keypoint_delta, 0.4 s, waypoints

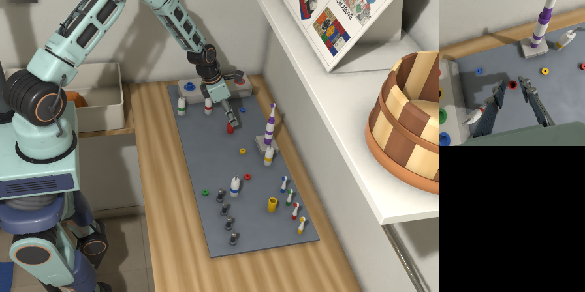R 109 1051 1245, 39 91 9, 23 0 -97, 37. Base. Camera 1132, 4 69 72, 100 -6 0

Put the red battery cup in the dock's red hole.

R501521501 B500500500
